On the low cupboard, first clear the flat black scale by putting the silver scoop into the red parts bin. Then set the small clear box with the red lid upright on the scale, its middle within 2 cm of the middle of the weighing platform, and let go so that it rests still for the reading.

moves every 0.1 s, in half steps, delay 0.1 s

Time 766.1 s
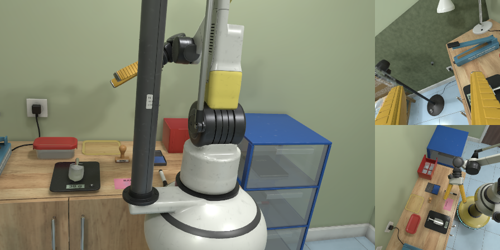C520 R448564520423547457474538589111e525476462

hold
R493510503508500501500
R485526506520500505500
R479536509529500508500
R480536509535500507500
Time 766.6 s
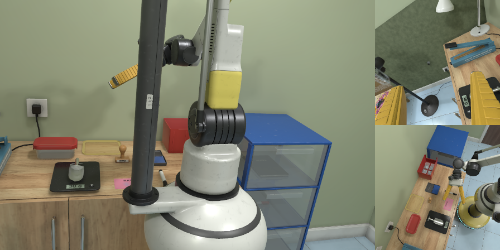C520 R446568521422549461473530592111e525476463

R482534510538500505500
R481532507540500506500
R480532509540500504500
R480534509540498502500
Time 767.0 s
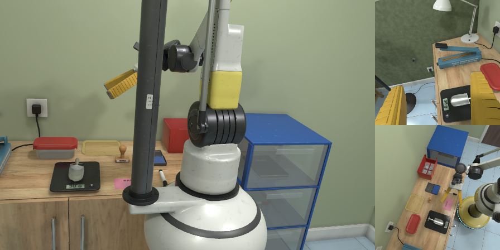C520 R442575522420554475472503596111e525476462

R480534509540498500500
R480534511539498497500
R482534510539496495500
R482536510539496495500
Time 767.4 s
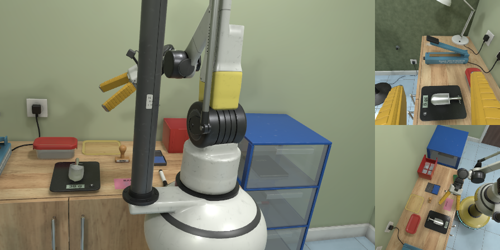C520 R437582524420559489470477592111e524476461

R480536509539496493500
R480534509538494491500
R480536509538494489500
R480536511536494487500
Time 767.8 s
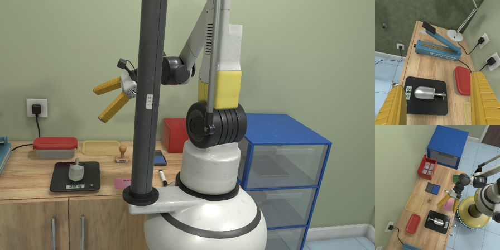C520 R433589526423564503464454581111e523476462

R479536509536492485500
R481536507535490483500
R480538509533490482500
R480538511533490480500
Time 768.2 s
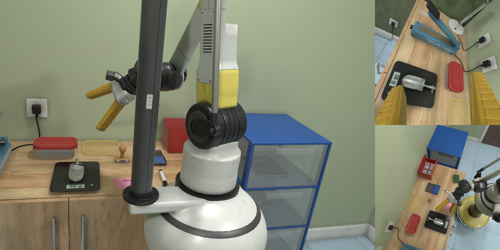C520 R429597528430570516454439565111e518477466

R478538511531490480500
R479538509531488478500
R479538509528488476500
R479540509528486474500
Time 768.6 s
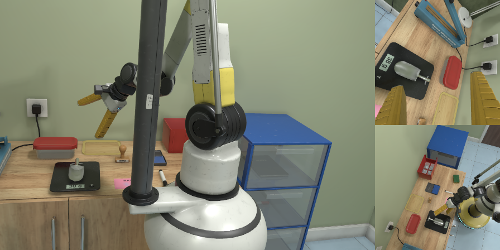C520 R425605531438574527440434546111e511478471

R479542509526486473500
R478540511524486473500
R478542511522484471500
R480542511518482470500
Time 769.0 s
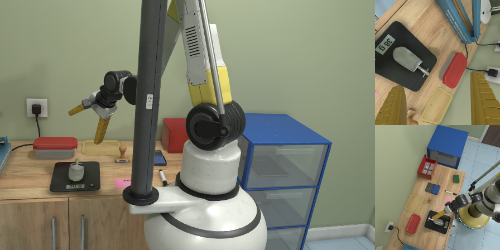C520 R420614533450579535424440527111e500482475

R482542512516482470500
R482544512517482468500
R482546512515482468500
R484546514510480469500
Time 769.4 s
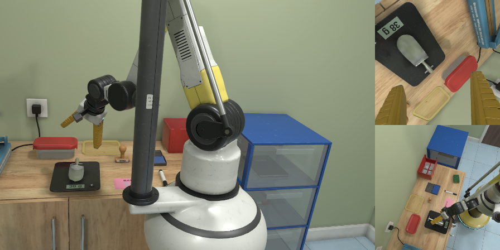C520 R416623535463584540411456509111e489487479

R486546514508478469500
R486548516506478469500
R488548516505478468500
R490550517503476468500
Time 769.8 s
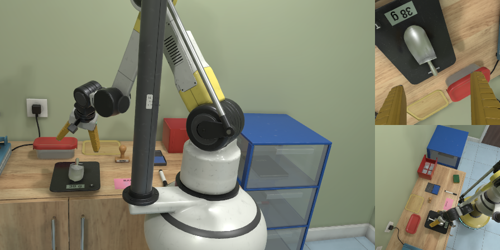C520 R413633538476588541403477492111e479494483

R490552517500474470500
R489554519500476472500
R491552521499482478500
R494546517
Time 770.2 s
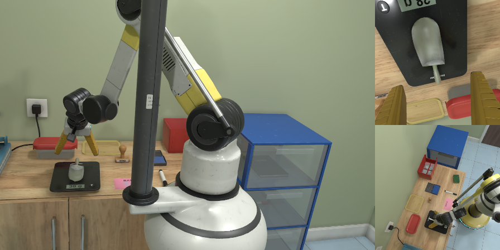C520 R411644542488592538403497475111e470503488

R496532514498498498500
R499514506
hold
R500500498
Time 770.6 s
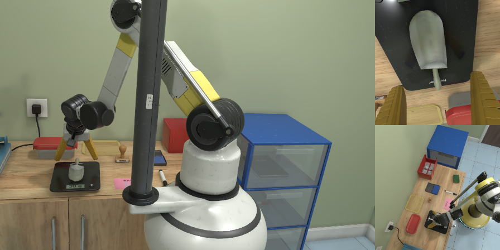C520 R410649544489592537404500473111e466509491

R500500500500500500460
R500508502500502500460
R501522506500506500460
R501528508500508500500
R499526508500506500460
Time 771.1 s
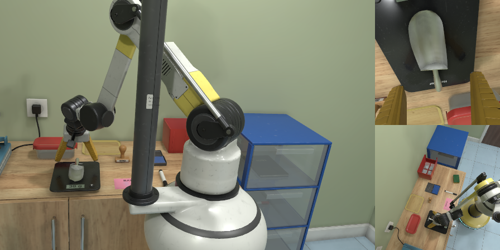C520 R410651545490592537403500474103e465511492

R499520506500502498462
R499516506
R499510506500500500500
hold
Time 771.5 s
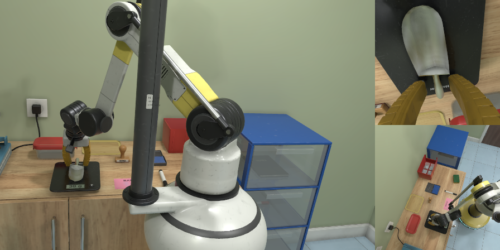C520 R410656546491592538403500477043e462515494

R500500500
R500500500500500500460
R500500500500500500460
R500500500500500500471
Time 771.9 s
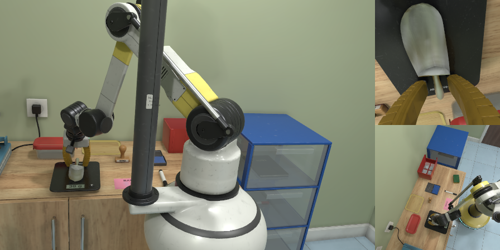C520 R410657547491592538403500477029e462515494

hold
hold
hold
R500478500
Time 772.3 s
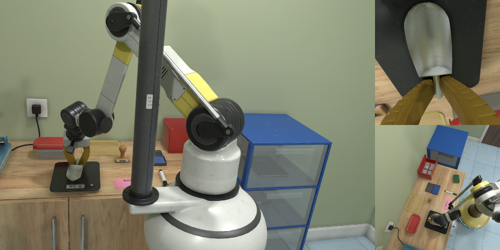C520 R410657547491592538403500477012e462515494

R500452500
R506424503
R513408510
R525402520500502500500
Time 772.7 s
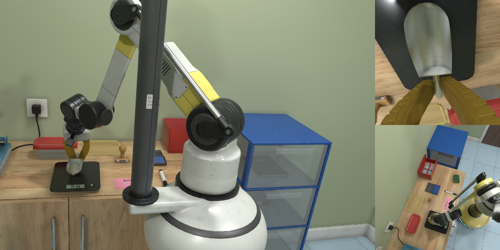C520 R410648547491592538403500477012e467508492

R540404530500504500500
R557416542502508500500
R571428553502514500500
R582446562502522500500
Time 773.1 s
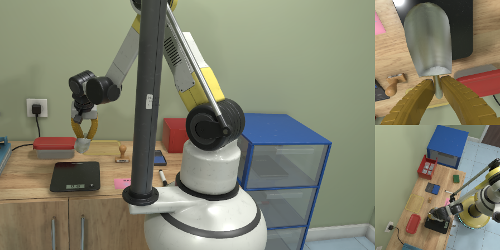C520 R418629552492593537402500480012e481495488

R586460565502526500500
R589472567502528500500
R591480568502530498500
R589490567500530498500
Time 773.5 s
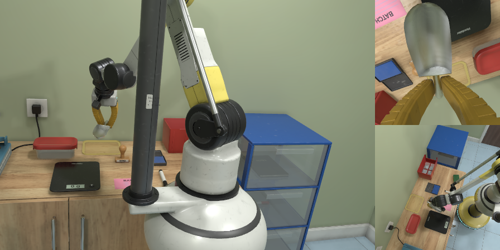C520 R435619565498592538400499496012e492489488

R591494568500532498500
R593496570502532498500
R591496568502530498500
R591496568500530498500
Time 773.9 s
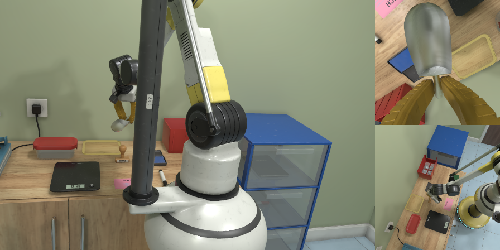C520 R454618579507592538402500518012e498489493

R593496568500530500500
R591496568502532498500
R591496568502532498500
R589498567500530498500
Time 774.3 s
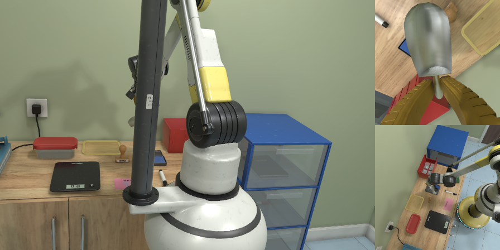C520 R474617593515592535408500539012e503491500

R593500568500530500500
R589500567502530498500
R591502568502530498500
R591504568500530498500
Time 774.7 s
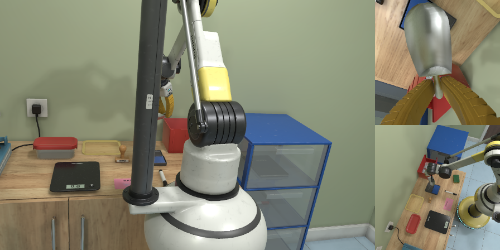C520 R492617607522593531419500558012e508494507

R590506565500528500500
R589506567502526498500
R591510568502522498500
R589512567502516498500
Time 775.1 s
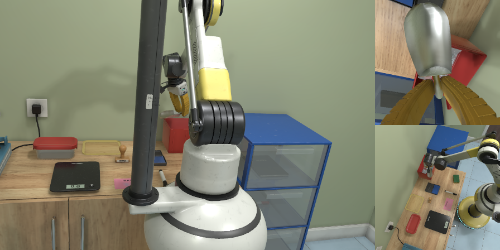C520 R511618621528593526432500573012e513501517

R584514562502510500500
R571512555502506500500
R553512540
R529506522
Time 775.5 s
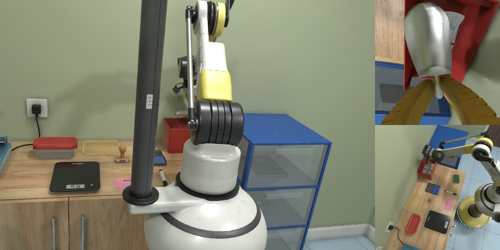C520 R529620634530593523439500579012e519508525

hold
hold
R498500500
R498504502
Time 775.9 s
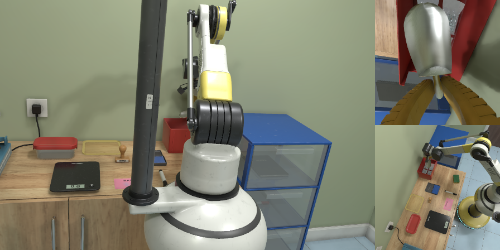C520 R532621637530592524439500579012e521510527

R490524501
R484548500
R486576500
R492590499
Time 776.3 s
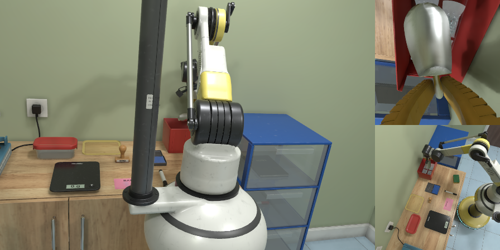C520 R531626637531592524439499579012e520513529

R498594500
R500586500
R500572500
R500560500
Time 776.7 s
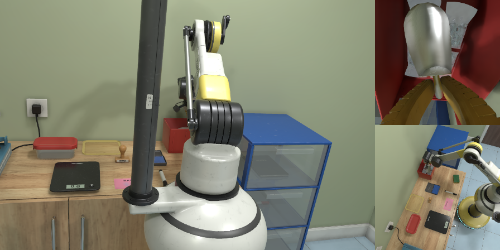C520 R530645637531592524439500579012e519523536

R500544500
R500530498498500500526
R500516500
hold
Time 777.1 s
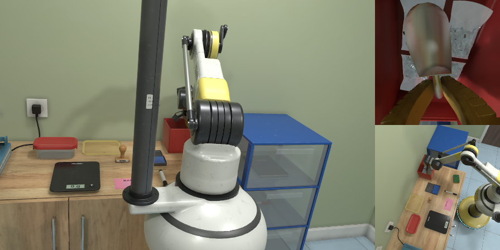C520 R530655637531592524439500579012e519530539

R500500500
hold
hold
hold
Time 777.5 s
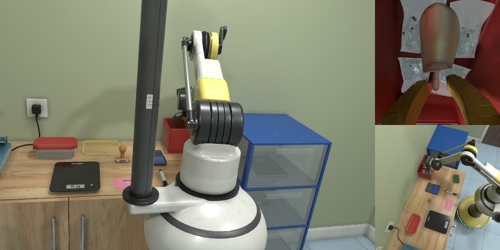C520 R530655637531592523439500579035e518531540

hold
hold
hold
hold
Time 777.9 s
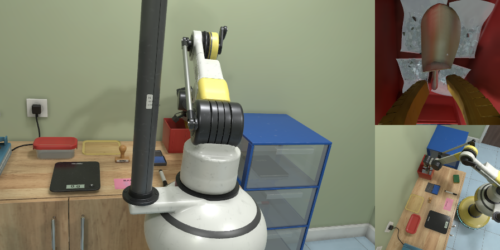C520 R530655637531592523439500579035e518531540

R500470500
R500438500
R498408498
R498392500
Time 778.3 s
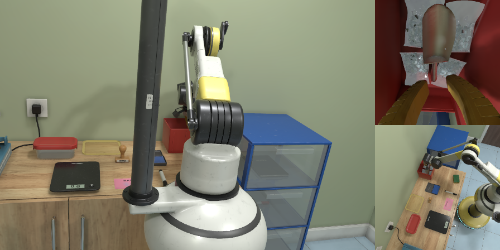C520 R530647637531592523439500579035e519527538

R489386494
R473394488502500500540
R443414476506502503540
R418438464507502505540
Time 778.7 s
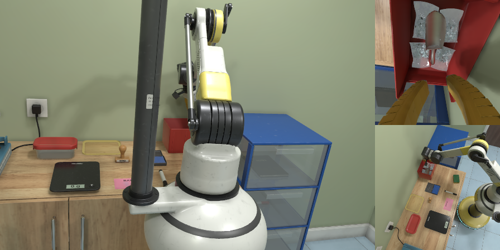C520 R526625635530592524439500579035e518513529

R399462455511502508540
R395480455514502512540
R391494454516502518540
R387500454517504525540
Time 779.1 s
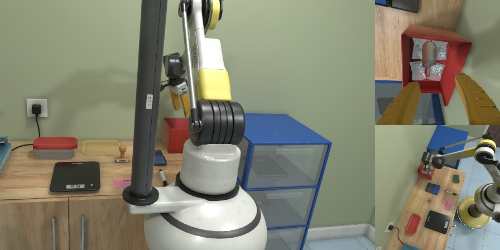C520 R505618626524592531441488580075e512503519

R389504454514504528536
R389506454512504532500
R390506452507502533500
R390506452503502535500
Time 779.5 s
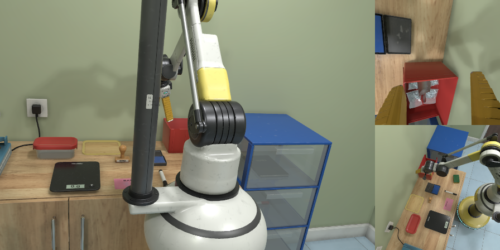C520 R483618617507591540448469579111e508497511

R390506452499502536500
R390506452495504536500
R388506452489504537500
R388506452485502534500
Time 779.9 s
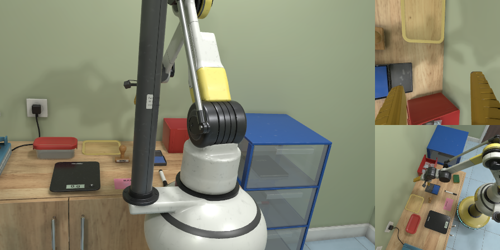C520 R460619607487591540458459581111e504495507

R388506452481502532500
R388506452478502529500
R390508452474502527500
R392510452470502524500
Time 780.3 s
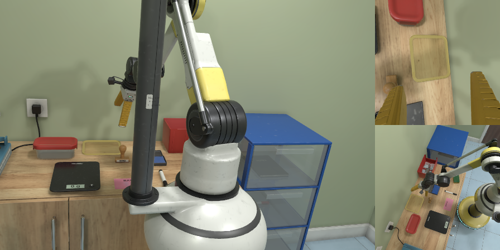C520 R437620596469591528469462587111e499496506

R392512452469502520500
R390516452465500517500
R390522452464500511500
R393528455467502507500
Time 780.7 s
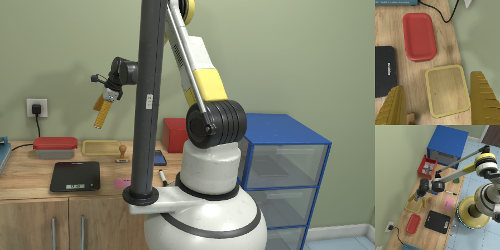C520 R415623586458590509474479594111e491502509

R393536455471502504500
R401542460478500501500
R410552465484500500500
R425558471490500501500
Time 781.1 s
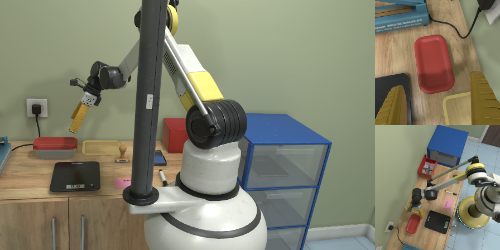C520 R393631577457590492475497597111e480513513

R450554483
R469546492
R486528496
hold
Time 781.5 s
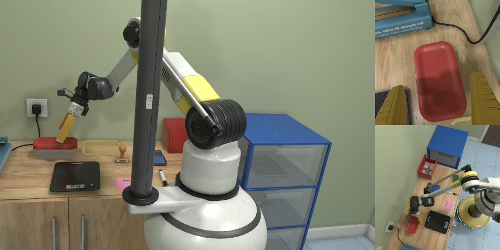C520 R384642574457589489475500597111e472524515

R500500500
hold
R498504502
R492518501
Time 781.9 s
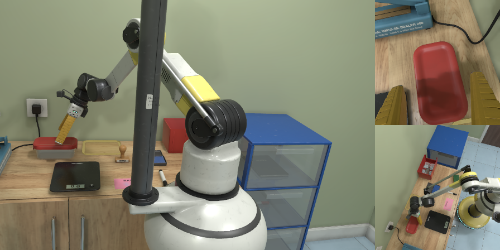C520 R383642574456589489475500597111e472525515

R482534497500498500500
R478540497
R480538495
R486530496
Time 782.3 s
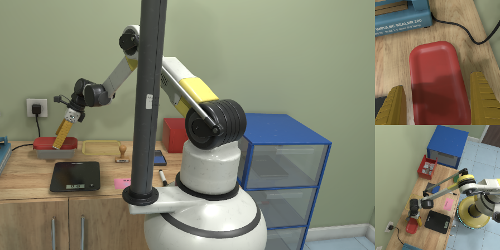C520 R380648573456589489475500597111e469530517

R488524496
R494512499
hold
hold
